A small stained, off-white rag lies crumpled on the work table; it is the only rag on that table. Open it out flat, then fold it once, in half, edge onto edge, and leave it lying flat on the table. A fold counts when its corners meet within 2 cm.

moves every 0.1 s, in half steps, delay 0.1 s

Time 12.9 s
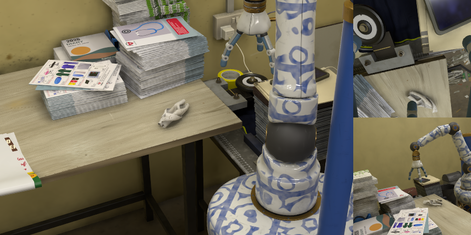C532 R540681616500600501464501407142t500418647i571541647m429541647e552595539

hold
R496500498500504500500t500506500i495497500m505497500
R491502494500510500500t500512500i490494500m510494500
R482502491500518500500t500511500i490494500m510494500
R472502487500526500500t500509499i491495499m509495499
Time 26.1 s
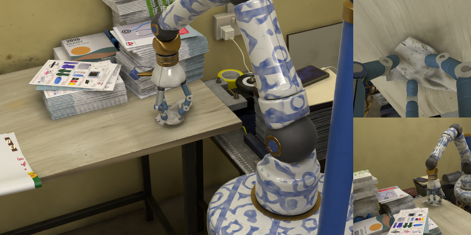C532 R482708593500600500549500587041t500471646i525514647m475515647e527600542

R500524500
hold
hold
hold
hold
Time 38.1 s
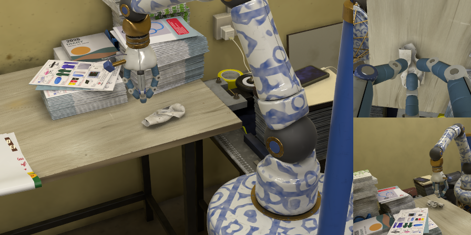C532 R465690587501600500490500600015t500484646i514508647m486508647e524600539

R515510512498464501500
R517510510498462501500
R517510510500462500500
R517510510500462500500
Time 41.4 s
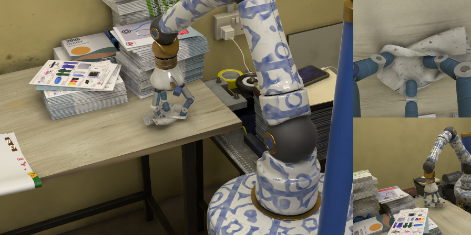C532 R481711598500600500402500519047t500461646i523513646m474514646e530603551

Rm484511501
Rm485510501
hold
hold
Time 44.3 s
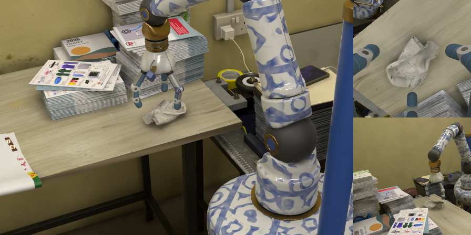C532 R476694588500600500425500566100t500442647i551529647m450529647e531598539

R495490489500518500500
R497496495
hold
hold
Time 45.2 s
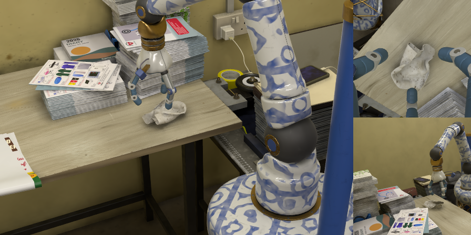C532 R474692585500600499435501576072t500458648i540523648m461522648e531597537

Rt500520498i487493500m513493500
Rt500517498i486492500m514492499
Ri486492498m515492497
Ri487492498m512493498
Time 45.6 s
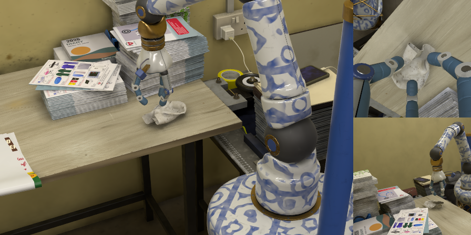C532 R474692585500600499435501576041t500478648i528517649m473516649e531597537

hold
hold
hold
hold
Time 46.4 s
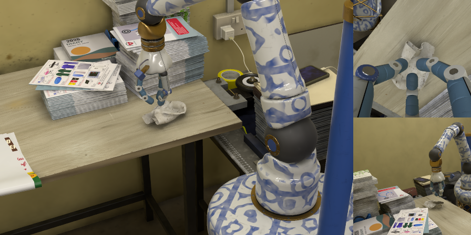C532 R474693587500600499437501578015t500484647i514508647m487508647e530598539

R493558533503516501500
R500558514501508502500
R504548499e496512519
R504536495500502500500
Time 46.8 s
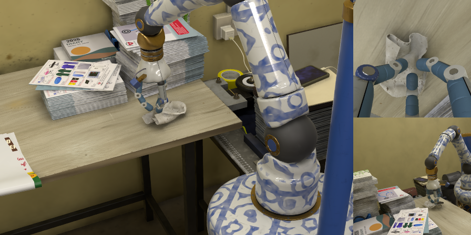C532 R472705595500600500447500585015t500484647i514508647m487508647e525603547

R504526495
R501520494
R501512497
hold
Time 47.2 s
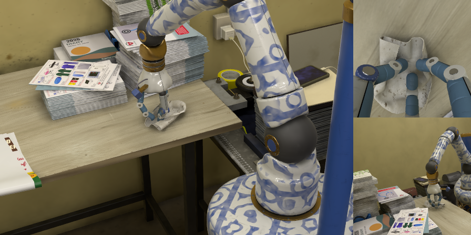C532 R473711594500600500448500585014t500485647i513507647m487508647e524604549

hold
Rt500493500i506503500m494504500
Rt500484500i510506500m491505499
Rt500473505i511507501m490506500
Rt500469505i513508502m487507501
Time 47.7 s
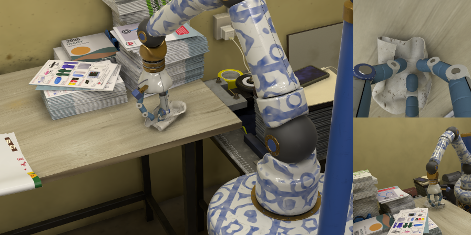C532 R473711594500600500448500585020t500481646i515508645m485509645e524604549

Rt500469503i514509503m486508502
Rt500470500i514508501m488507501
Rt500470497i514508500
Rt500470494i514508499
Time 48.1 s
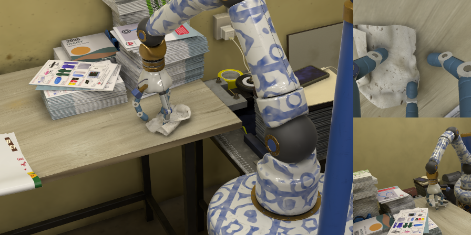C532 R473711594500600499448501585058t500454649i528516647m471516647e524604549

Rt500486497i515509500
Rt500500499i517510499
Ri519511498
Rt500502500i516509498
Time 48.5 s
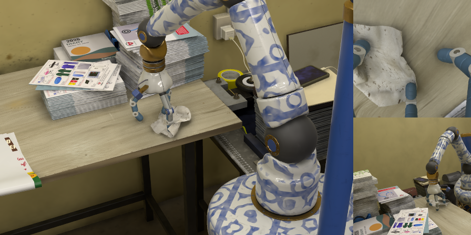C532 R473711594500600500448500585086t500431646i543525646m469516645e524604548

Ri501501500
R503504501500502500500i490494502
R507504503500510500500i487492502
R511504505498520501500i490494501
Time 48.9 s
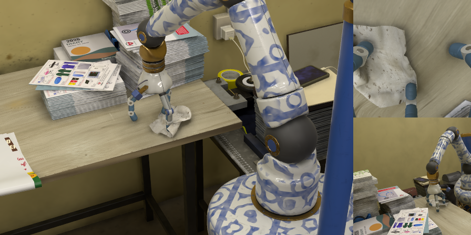C532 R473711594500600500448500586093t500434646i554532645m469516645e524604548

R517506508498530501500i485492500
R523506509499536498500i483491499
R524506508499538498500i483492499
R523506506499540498500i489497500
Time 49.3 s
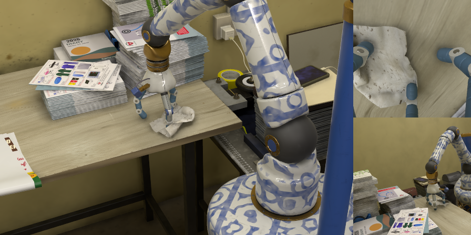C532 R476711595499600501466499594080t500434646i538521646m470517645e525603547

R525504505500542500500i501503502
R526504502500542500500i515510502
R527504501500540500500i520512501
R526506499499540498500i519513500
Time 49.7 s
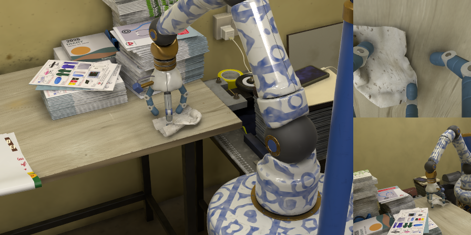C532 R481711596499600501494499600077t500434646i534519647m469517646e526602546

R525506498499542498500i519513499
R524506496497542499500i512510498
R524506493497542499500i500503499
R524504493499542498500
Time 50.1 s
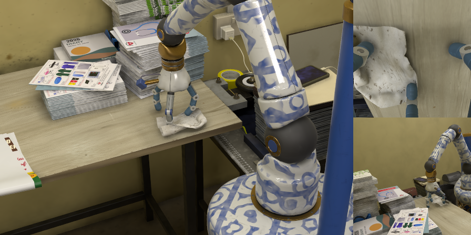C532 R485711596499600501519499598093t500434646i554532647m469517645e527601544

R522504490500540500500
R521504488500538500500i499500500
R519504489500534500500
R513504491500528500500
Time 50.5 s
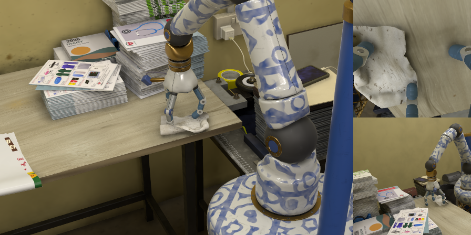C532 R490711594500600500547500588092t500434646i553533646m470517645e528599541

R510504493500518500500i501502499
R507504496500512500500
hold
hold
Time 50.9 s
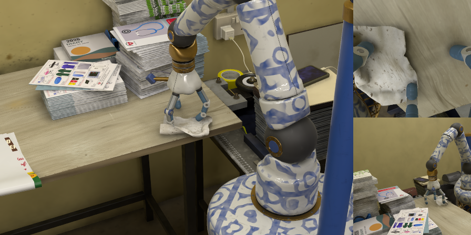C532 R493711592500600500562500579093t500434646i553535645m470517645e529599539

hold
R499486498t500510500i496493502m479513501
R499468498t500506500i500496502m470518500
R497450492500494500500t500503500m477513499
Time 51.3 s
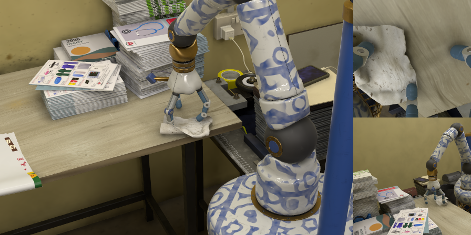C532 R493711592500600500562500578094t500435646i554535645m469518646e529598539

R496444483500486500500t500498500m492504499
R492454474500474500500t500498500m501499500
R492470470500466500500
R490482468498462501500t500499500
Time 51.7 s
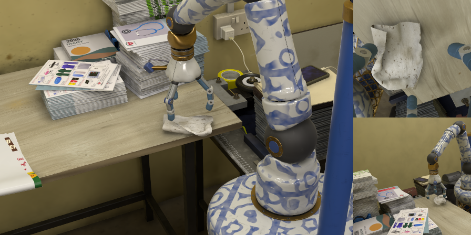C532 R492700589500600501554499584109t500439646i554531647m444532646e533595533

R491484465498462501500
R491482465500462500500
R493482464500464500500m501500500
R491484465497464499500
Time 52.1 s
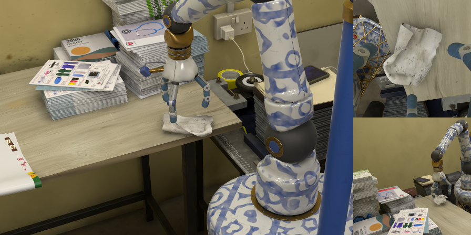C532 R490697582500600501529499596108t500438646i554531647m446531646e536594528

R490486468497468499500
R492488477500474500500
R496492483500482500500
R499496491
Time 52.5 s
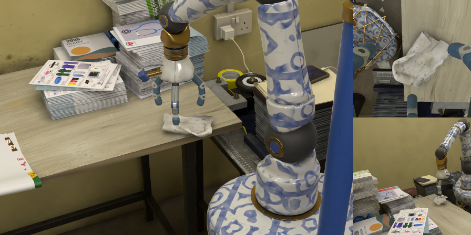C532 R488693575500600500506500600108t500438646i554531647m446531646e539593524

hold
hold
hold
Rt500522500i482489500m518489500
Ri483490501m517490501
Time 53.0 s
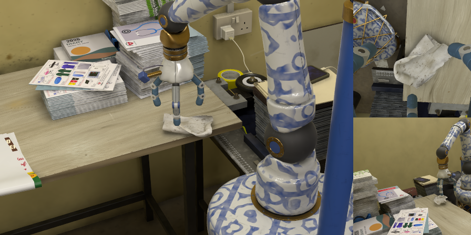C532 R488693574500600500503500600108t500438646i554531647m446531646e539592523

Ri484491501m515491501
Ri486492501m513492501
Ri486492500m513492500
Ri486492498m514492499
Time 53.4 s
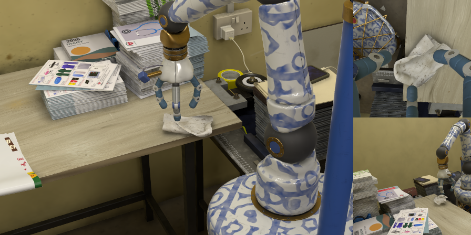C532 R488693574500600500503500600067t500459647i536521648m463521647e539592523

Rm511494499
hold
hold
Ri499499500
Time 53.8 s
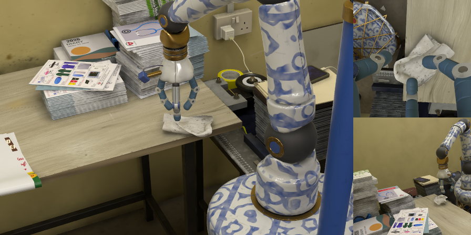C532 R488693574500600500503500600043t500460646i521512646m479512647e539592523

hold
hold
R505502504500494500500
R513506506500486500500
R524512510500478500500
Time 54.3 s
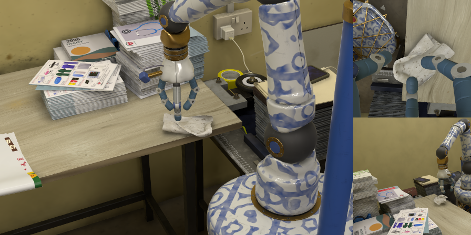C532 R489693575500600500500500600041t500460646i520511646m480511647e539592523

R533516517498472501500
R538518520497468499500
R539520519499464498500
R537522519499464498500
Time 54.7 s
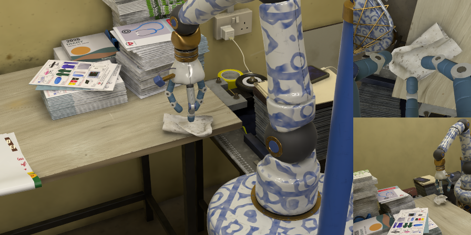C532 R496697578500600499479501598041t500460646i520511646m480511647e540593524

R533524517500468500500
R522536512500478500500
R514546507500490500500
R507546503
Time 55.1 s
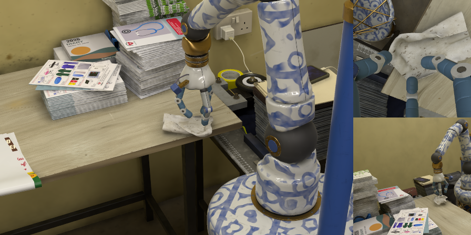C532 R501702581500600499461501592041t500460646i520511646m480511647e539593527

R503534501
R502526499
R500520500
R500512500
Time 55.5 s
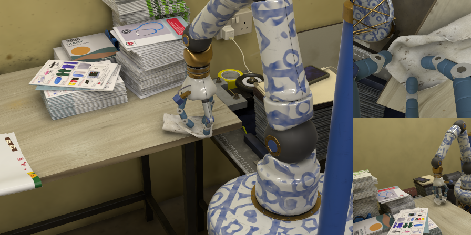C532 R502711581501600498460502592041t500460646i520511646m480511647e537594531

hold
hold
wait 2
R496504508497500499500
R491504518496500498500
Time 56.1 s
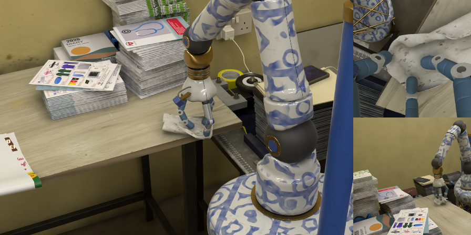C532 R502711581500600499460501592040t500460646i520511646m481511646e536595532

R489502527
R487502528
R487502528e492510527
R486502529
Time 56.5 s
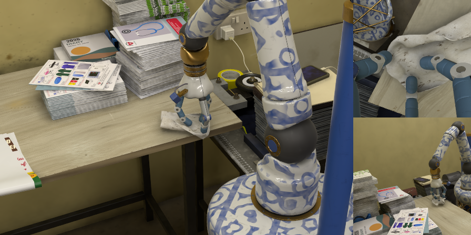C532 R500711586501600497460503592039t500460646i519510646m482510646e534596536

R485504527
R479502526
R470504527
R462504530
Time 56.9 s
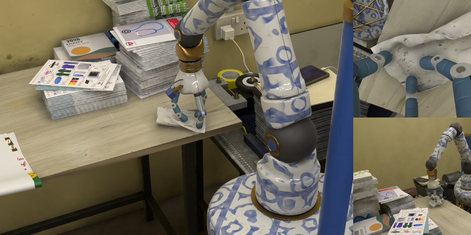C532 R497711591501600497460503592038t500460646i519510646m482510646e532598540

R463504525
R472504519
R484502508
hold
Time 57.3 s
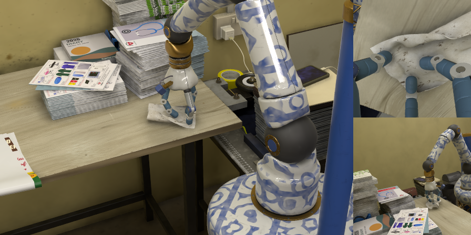C532 R490711597502600497460503592038t500460646i519510645m482509646e528601545

R497504499
hold
R500500500t500505500i512508501m487509501
R500488500t500499500i520512501m480513501
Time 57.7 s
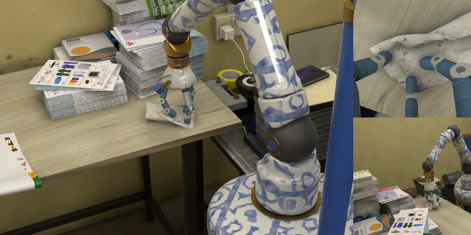C532 R490711597501600497460503592038t500460646i519510645m482509646e527601545

R497470499t500493500i526516499m473517499
R494448499t500490500i518511499m482511499
R490436499501500502500t500493500i507504500m493504500
R486446500i500499501m501499501
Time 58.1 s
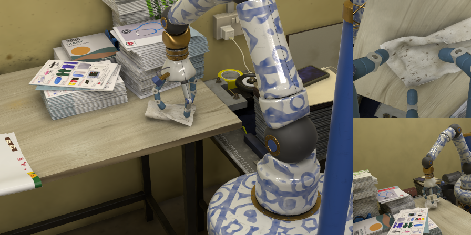C532 R489704597501600497460503592082t500454646i544526646m456526646e529600543

R481462501504500502500i498498501
R488482501
hold
R500500500i499500500
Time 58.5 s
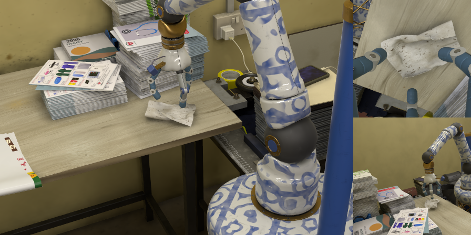C532 R486697597500600499460500592080t500452646i542524647m458524647e530598539

hold
Rt500511500i490495500m509495500
Rt500518502i488493502m512493502
Rt500518501i489493501m512493501
Rt500519499i488493500m512493500
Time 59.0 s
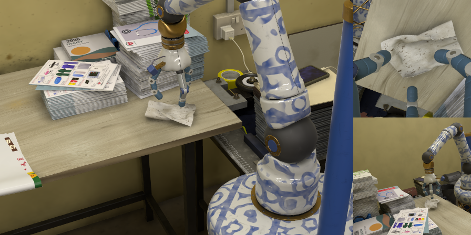C532 R486697597500600499460501592063t500462647i535520647m465521648e530598539

Ri487492499m514492499
Rt500507499i488493499m512493499
hold
hold
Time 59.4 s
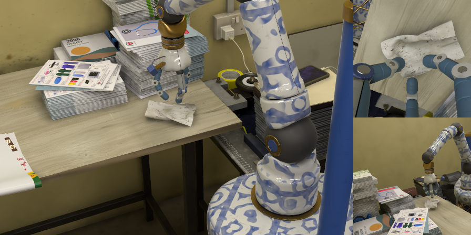C532 R486697597500600499460501592028t500480646i521512647m480512648e530598539

hold
hold
R510508501500494500500
R521518503500488500500
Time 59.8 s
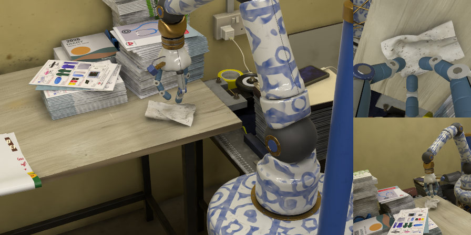C532 R486697597500600499460501591023t500481647i517510647m483510647e530598539

R525536505500488500500
R520550508502490499500
R513552508
R507542507
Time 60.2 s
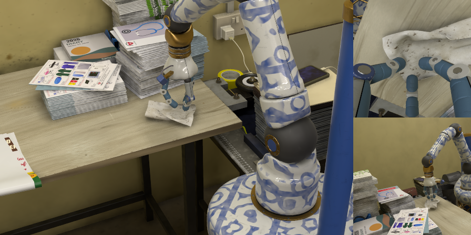C532 R490704598500600500453501588023t500481647i517510647m483510647e530599542

R506530506
R505522504
R501512502
R500506500
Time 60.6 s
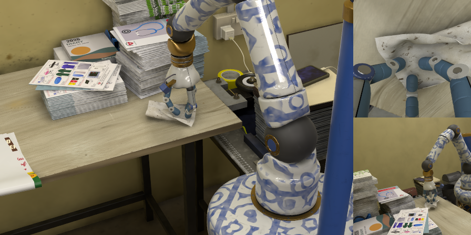C532 R492711599500600500452500588022t500481647i517509647m484509647e529601545

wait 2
Rt500482500i511507500m489506500
Rm488507501
Ri512508501m487508502
Ri514509502m485509502
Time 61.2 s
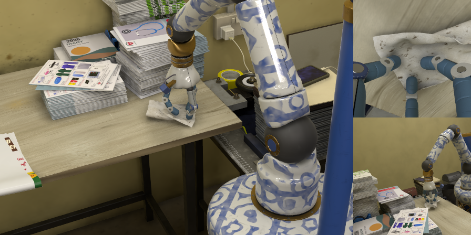C532 R492711599500600500452500588030t500474646i519511646m481510646e529601545

Ri515509501m484509502
Ri514507501m484509502
Rm483509501
Rm483509500
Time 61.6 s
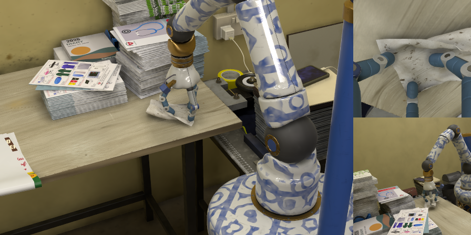C532 R492711599500600500452500588052t500464646i529518646m472517646e529601545

hold
hold
hold
Rm495502501
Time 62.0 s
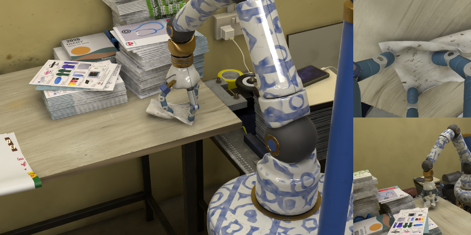C532 R492711599500600500452500588065t500464646i533520646m460524646e529601545

hold
hold
Rm510493500
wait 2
Rm504498501
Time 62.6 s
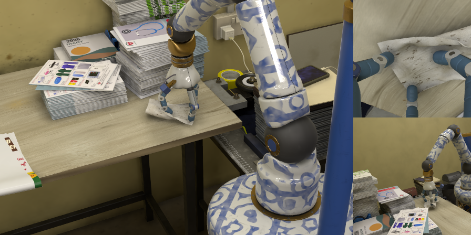C532 R492711599500600500452500588061t500463646i535521646m467519646e529601545

hold
hold
hold
hold
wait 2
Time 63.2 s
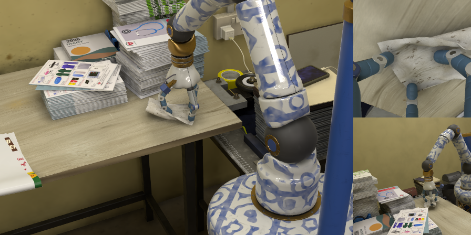C532 R492711600500600501452500588061t500463646i537521646m469518646e529601545

R499490498t500496500i499499501m496503500
R497472499t500491500i504502501m489506500
R491452501498504501500t500486500i508505500m485508500
R483444500498512501500t500483500i513508500m485508500
R476456500500522500500m490506500
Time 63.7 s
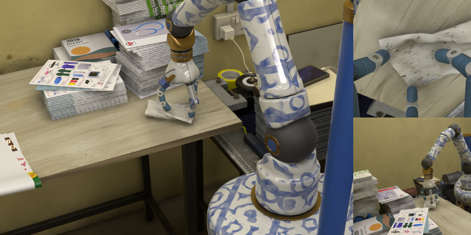C532 R491706599500600500453500588076t500454646i540523647m460523647e530600543

R472472497500530500500
R467482498500534500500
R464484497500536500500
R462484497500536500500
